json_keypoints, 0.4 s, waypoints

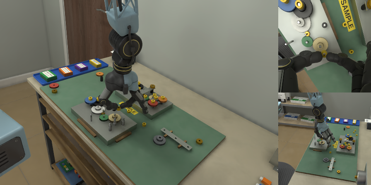R 566 -24 104, 8 9 -99, 79 -62 1, 7, tips 0 -17 158, 30 107 170, 0 13 160, -30 100 174. Camera 47 -420 596, 72 44 -54, 57 -82 10
{"arm": {"points": [556.9, -34.3, 222.8, 555.4, -15.3, 103.5, 576.9, -32.1, 103.7], "thumb": [0.0, -17.0, 158.0], "index": [30.3, 107.5, 170.5], "middle": [0.0, 13.5, 160.2], "ring": [-30.3, 99.9, 174.3]}}

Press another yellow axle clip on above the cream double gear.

{"arm": {"points": [551.1, -22.1, 202.8, 552.2, -4.6, 83.6, 567.4, -17.6, 83.5], "thumb": [0.0, -10.2, 154.0], "index": [30.3, 102.0, 173.2], "middle": [0.0, 3.4, 155.0], "ring": [-30.3, 95.4, 176.0]}}
